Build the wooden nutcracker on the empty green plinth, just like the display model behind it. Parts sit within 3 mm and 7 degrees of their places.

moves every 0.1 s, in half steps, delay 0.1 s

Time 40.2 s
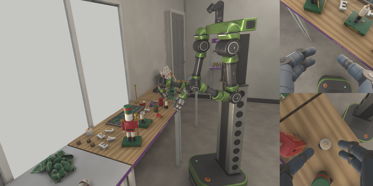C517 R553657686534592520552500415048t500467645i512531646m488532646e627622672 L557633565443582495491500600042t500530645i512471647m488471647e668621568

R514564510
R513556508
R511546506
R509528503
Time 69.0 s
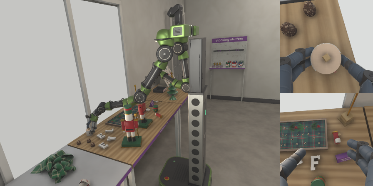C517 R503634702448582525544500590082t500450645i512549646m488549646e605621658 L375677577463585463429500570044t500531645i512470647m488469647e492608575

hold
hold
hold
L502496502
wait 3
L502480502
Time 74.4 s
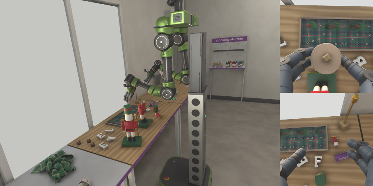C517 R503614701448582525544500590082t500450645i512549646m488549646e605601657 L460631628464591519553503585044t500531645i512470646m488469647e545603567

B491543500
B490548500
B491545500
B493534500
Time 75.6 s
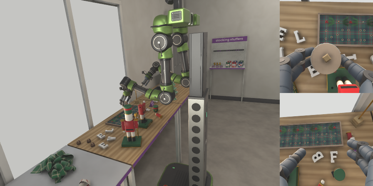C517 R496614676448582525544500590082t500450645i512549646m488549646e598601632 L453631603464592519553503585044t500531645i512470646m488469647e539603541

hold
hold
hold
hold
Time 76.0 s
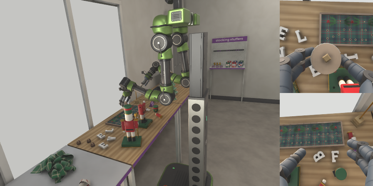C517 R496614676448582525544500590082t500450645i512549646m488549646e598601632 L453631602464591519553503585044t500531645i512470646m488469647e539603541

hold
hold
L506498497502502502500
L521490503507508505500
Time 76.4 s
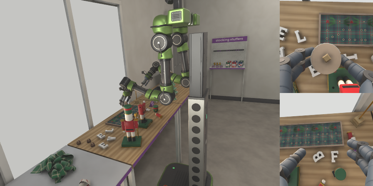C517 R496614676448582525544500590082t500450645i512549646m488549646e598601632 L453631602464591519553503585044t500531645i512470646m488469647e539603541

L544480507512518510500
L575468510514532510500
L603456509514544510500
L623446510512552508500
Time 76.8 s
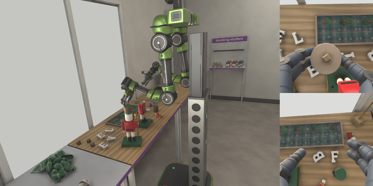C517 R496614676448582525544500590082t500450645i512549646m488549646e598601632 L460628604463589528562501579044t500531645i512470646m488469647e546602538

L635444508509556505500
L635450506506556501500
L626466501504554499500
L597494500502544500500
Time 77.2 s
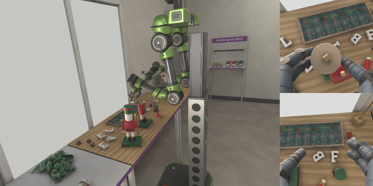C517 R496614676448582525544500590082t500450645i512549646m488549646e598601632 L478621605469586540580500561044t500531645i512470646m488469647e553601533

L565518499500532500500
L534524498500520500500
hold
hold
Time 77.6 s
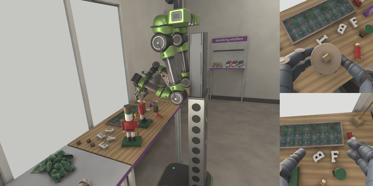C517 R496614676448582525544500590082t500450645i512549646m488549646e598601632 L490621605477586546590500543044t500531645i512470646m488469647e557599530

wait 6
L502500498
hold
hold
L502500500
L502502502
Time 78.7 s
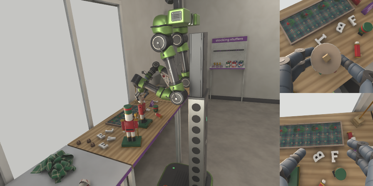C517 R496614676448582525544500590082t500450645i512549646m488549646e598601632 L491622605479586547591500542044t500531645i512470646m488469647e558599529

L502506502500498500500
L502508502
L502512502
L502514500
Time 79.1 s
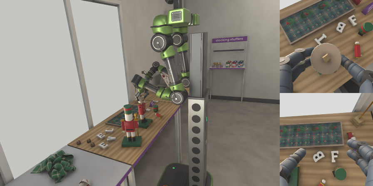C517 R496614676448582525544500590082t500450645i512549646m488549646e598601632 L491623606478586547591500542044t500531645i512470646m488469647e558599529

L502514500
L502514500
L502514500
L502516500
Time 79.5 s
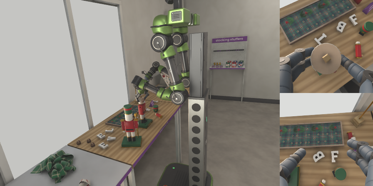C517 R496614676448582525544500590082t500450645i512549646m488549646e598601632 L491626606478586547591500542044t500531645i512470646m488469647e559599529

L502516498
L502514498
hold
hold
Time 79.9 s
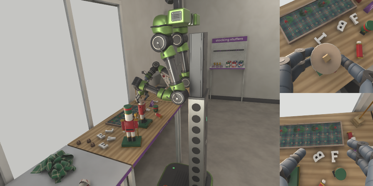C517 R496614676448582525544500590082t500450645i512549646m488549646e598601632 L491628606478586547591500542044t500531645i512470646m488469647e559599528

hold
L502498500
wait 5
L502500500t500494499i500505499m500506499
Lt500499500i500501500m500501500
Lt500501500i500499500m500499500
Lt500503500i500497500m500497500
Lt500504500i500496500m500496500
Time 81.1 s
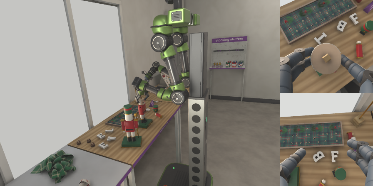C517 R496614676448582525544500590082t500450645i512549646m488549646e598601632 L491628606478586547591500542047t500533645i512469647m488467647e559599528

Lt500507500i500492500m500493500
Lt500508500i500491500m500492500
Li500493500m500494500
Lt500504500
hold
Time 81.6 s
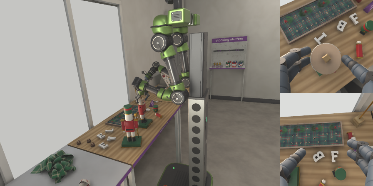C517 R496614676448582525544500590082t500450645i512549646m488549646e598601632 L491628606478586547591500542064t500541645i512460647m488460647e559599528

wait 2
R508510497509490494500t500503500i500498500m500498500 L505484491
R513522496521480490500t500507500i500495500m500495500 L507468483500498500500
R523538494534466482500t500503500i500498500m500498500 L508446474504492497500
R529550493541456477500t500500501 L501432469505482495500
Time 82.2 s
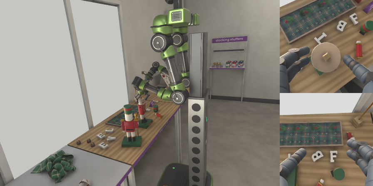C517 R497616676449582527539494592076t500454645i512546646m488547646e599601632 L492625604478586547590500543065t500542645i512459647m488459647e560598528

R533558490546446472500 L470424468509466494500
R535562492550440469500t500498500 L433428473510452496500
R537564492549436467500 L396448471507440503500
R537564494549434465500 L373474469501434508500
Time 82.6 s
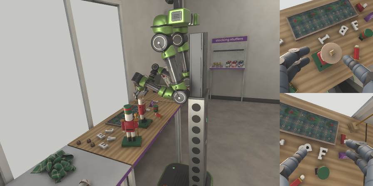C517 R501623675452581533514470594077t500452646i512546646m488546646e601601632 L488615600474585546583496555065t500542645i512459646m488459647e561598531

R537562494547432466500 L364494466497434509500
R537560494545432466500 L368502465497438509500
R540558495543432466500 L385504469497448509500
R540556495543430464500 L410504473499460508500
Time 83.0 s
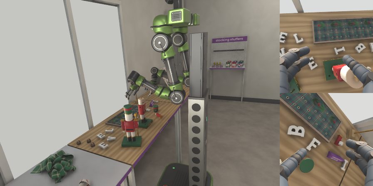C517 R507633674454581537474448581078t500452645i512546646m488546646e604600633 L467612596457583535560498580065t500542645i512459647m488459647e556600536

R538554496541430465500 L442504481499474506500
R536554496541430465500
R536552498539430465500
R536550498539430465500
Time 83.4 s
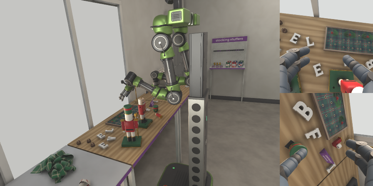C517 R513643674454581538434441547078t500452645i512546646m488546646e609599634 L455613592449582526545500589065t500542645i512459647m488459647e552601538

R536548500538428463500
R536546500538428461500
R535546500536430460500
R535544500536430460500
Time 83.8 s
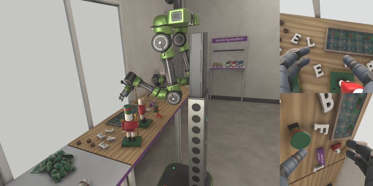C517 R518650674455582537415449510078t500452645i512546646m488546646e612598635 L455613592448582525544500590065t500542645i512459647m488459647e552601538

R533544501533430458500
R531544501533430458500
R528546499532430458500
R524544498528434459500
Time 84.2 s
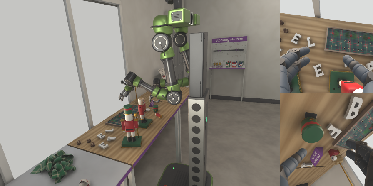C517 R523657674460584536410471468078t500452645i512546646m488546646e615598638 L455613592448582525544500590065t500542645i512459647m488459647e552601538

R520540497524442463500
R514532498519452470500
R510522498513468482500
hold
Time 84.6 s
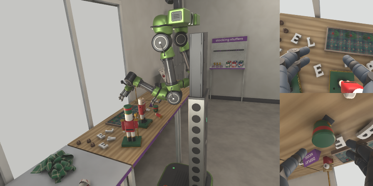C517 R527664674466587535424497436078t500452645i512546646m488546646e616597642 L455613592448582525544500590065t500542645i512459646m488459647e552601538

hold
hold
hold
R498518502
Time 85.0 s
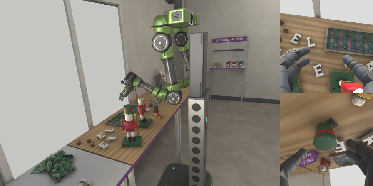C517 R527665674467587535427500432078t500452645i512546646m488546646e617597642 L455613592448582525544500590065t500542645i512459646m488459647e552601538

R497534507
R495548509
R493550509
R493544509
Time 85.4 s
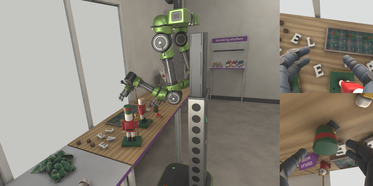C517 R526670675467587535427500432078t500452645i512546646m488546646e615597641 L455613592448582525544500590065t500542645i512459647m488459647e552601538

R495536507
R497524505
hold
hold
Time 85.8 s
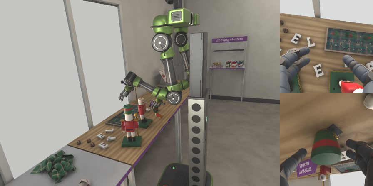C517 R525676676467587535427500432078t500452645i512546646m488546646e613598641 L455613592448582525544500590065t500542645i512459646m488459647e552601538

Rt500505500i500495500m500496500
Rt500512500i500488500m500488500
Rt500512500i500488500m500488500
Rt500512500i500488500m500488500
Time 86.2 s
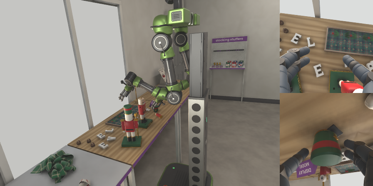C517 R525676676467587535427500432060t500461645i512538646m488538647e612598641 L455613592448582525544500590065t500542645i512459647m488459647e552601538

Rt500512500i500488500m500488500
Rt500502500i500499500m500499500
Rt500505499i500498499m500497499
Rt500510497i500495498m500493498
Rt500511497i500493498m500492498
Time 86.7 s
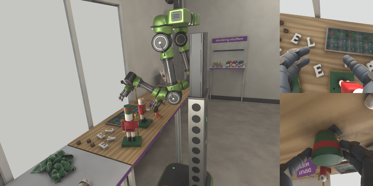C517 R525677676467587535427500432051t500466645i512533646m488534646e612598641 L455613592448582525544500590065t500542645i512459647m488459647e552601538

Rt500512497i500490498m500489498
Rt500511498i500490499
hold
hold
R502480498500498498500
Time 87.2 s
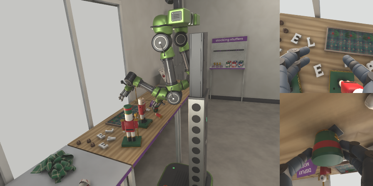C517 R525677676467587535427500432050t500467645i512533646m488534646e612598641 L455613592448582525544500590065t500542645i512459647m488459647e552601538

R499458496500496498500
R492426487500486498500
R484402474498472500500
R470382456496454499500
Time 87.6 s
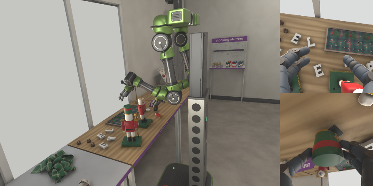C517 R525670675466588534430500429050t500467645i512533646m488534646e614598641 L455613592448582525544500590065t500542645i512459647m488459647e552601538

R459368438493440497500
R448366421491432495500
R438370409491428495500
R434376399493428497500
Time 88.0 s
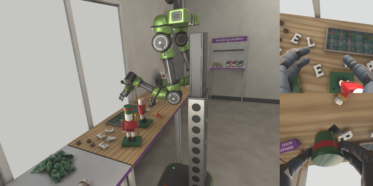C517 R517648663459590516459497409050t500467645i512533646m488534646e618596644 L455613592448582525544500590065t500542645i512459647m488459647e552601538

R434378396496430499500
R437380391496434501500
R443380388496436501500
R446384381497438505500
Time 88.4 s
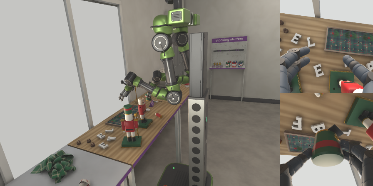C517 R507631648457590500490496401050t500467645i512533646m488534646e613598647 L455613592448582525544500590065t500542645i512459646m488459647e552601538

R447390377499442506500
R448396371499446508500
R449402367499452508500
R453416364500456510500
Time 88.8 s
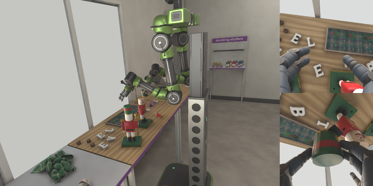C517 R498614629457589486521495402050t500467645i512533646m488534646e600601648 L455613592448582525544500590065t500542645i512459647m488459647e552601538

R460436369499462508500
R470476395501470506500
R482510428503478504500 L502498500
R492524463504486501500
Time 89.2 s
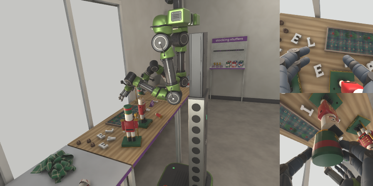C517 R492606610457588478540497408050t500467645i512533646m488534646e586603643 L455613592448582525544500590065t500542645i512459646m488459647e552601538

R499518484
hold
hold
R502500500498500500500
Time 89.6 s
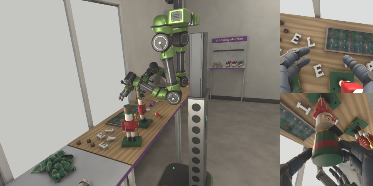C517 R491609607457588478544499410050t500467645i512533646m488534646e585603643 L455613592448582525544500590065t500542645i512459647m488459647e552601538

hold
hold
R502498500500500500500
R504500501500498498500
R507504503500496498500
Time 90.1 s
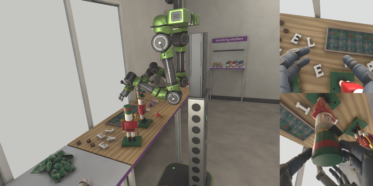C517 R491609606458588477544498410050t500467645i512533646m488534646e586603643 L455613592448582525544500590065t500542645i512459646m488459647e552601538

R507508503
R506510501500498498500
R504512501
R504514499
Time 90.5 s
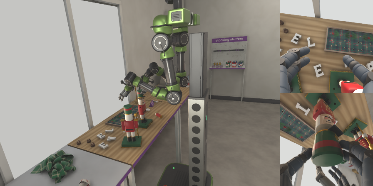C517 R491610607459588477546498411050t500467645i512533646m488534646e587603643 L455613592448582525544500590065t500542645i512459647m488459647e552601538

R504516499
R504516499
R502514500
R502514500
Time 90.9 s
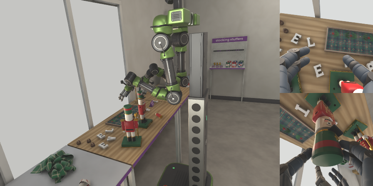C517 R492612607459588477545497411050t500467645i512533646m488534646e587603644 L455613592448582525544500590065t500542645i512459646m488459647e552601538

R502512500
hold
hold
hold
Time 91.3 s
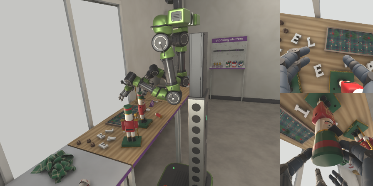C517 R492614607459588476545497411050t500467645i512533646m488534646e588603644 L455613592448582525544500590065t500542645i512459647m488459647e552601538

Rt500506499i500494499m500494499
Rt500501500i500499500m500499500
Rt500499500i500501500m500501500
Rt500498500i500503500m500503500
Rt500496500i500504500m500504500
Rt500492500i500508500m500507500
Rt500491500i500509500m500507500
hold
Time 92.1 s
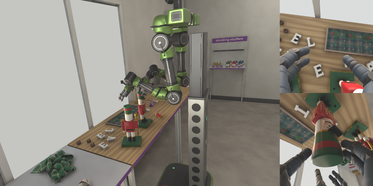C517 R492614607459588477545497411065t500459645i512540647m488541646e588603644 L455613592448582525544500590065t500542645i512459647m488459647e552601538

Rm500503500
Rt500498501
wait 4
R509484505 L498494474500496500500
R518466511 L493488446498492498500
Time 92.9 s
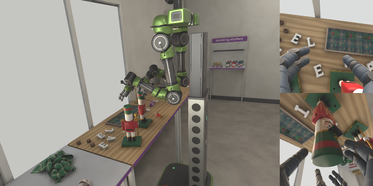C517 R492614607459588477545497411072t500455646i512544647m488543646e588603644 L455613592448582525544500590065t500542645i512459647m488459647e552601538

R525444528493506493500 L490482406498484498500
R528434548484514487500t500496500i500505500m500505500 L488478378495478497500
R520448584475528482500t500492500i500508500m500509500 L490476356495472495500
R509474616472542480500m500508500 L490476342495468495500
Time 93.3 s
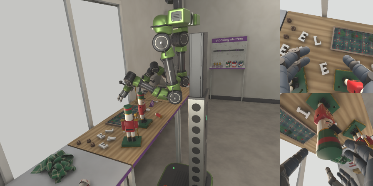C517 R495606612462589474542491409076t500453646i512546647m488545647e587603643 L453611577448583520537501593065t500542645i512459647m488459647e553601541

R497512638475556482500 L491476335497462494500
R490544646479564485500 L492478333497458496500
R490568646484572489500 L496480332498454498500
R493582641486576490500 L500482332498452500500
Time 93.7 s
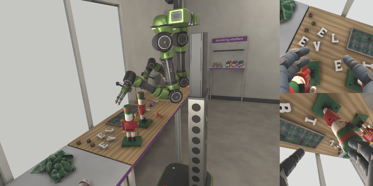C517 R494608632462588472513475404088t500447646i512551647m488552647e589603642 L451607552447584509518501598065t500542645i512459646m488459647e551601547

R496588634487580492500 L504482331498450502500
R498590630488584492500 L508480330496448503500
R495592627488586490500 L510480330494446503500
R493594627490586489500 L514480329492446503500
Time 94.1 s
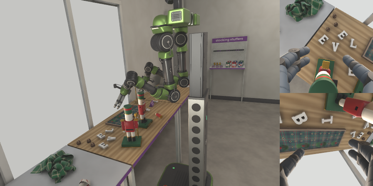C517 R493622654457588482471468410088t500447646i512551647m488552647e590603641 L451605526446584495492501600065t500542645i512459646m488459647e545602549

R493596629490584489500 L514478331492448503500
R496596631494582491500 L516478331492450503500
R502596632495582493500 L516476331492452503500
R506594631497584494500 L518476331492454503500
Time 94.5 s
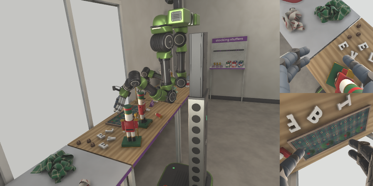C517 R491637674457590497433466434088t500447646i512551647m488552647e583603642 L453602499448583478465504594065t500542645i512459646m488459647e537603545

R509592624499586496500 L520474330492456503500
R508588618500586498500 L522474330493456505500
R503584613499586496500 L522474332493456507500
R497580612497586494500 L522474332493454509500
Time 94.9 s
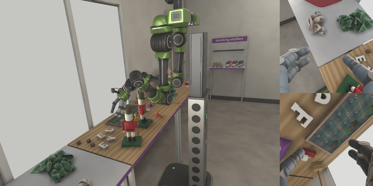C517 R492650692461591512412467466088t500447646i512551647m488552647e577602645 L455598476453581465447505585065t500542645i512459646m488459647e532602537

R490574611496584490500 L523474334494454511500
R486568608496578487500 L523474334494454513500
R485556594496568487500 L525474334492456513500
R491540577498554486500 L525472334492458513500
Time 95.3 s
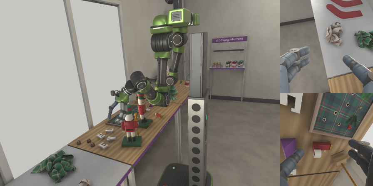C517 R491662709474593526405471509088t500447646i512551647m488552647e563600654 L458595450459578453428504569065t500542645i512459646m488459647e527601526

R496524549498536490500 L525472336492460513500
R500510526 L526472341492462513500
L523476362494468511500
L520480391493476509500
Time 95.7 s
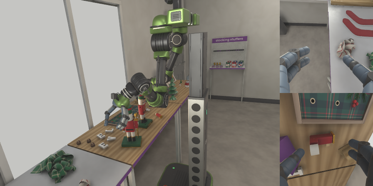C517 R489667719486595529408477532088t500447646i512551647m488552647e553595662 L462591424465573442415500552065t500542645i512459646m488459647e524597514

L515486431495484505500
hold
L504494487
hold
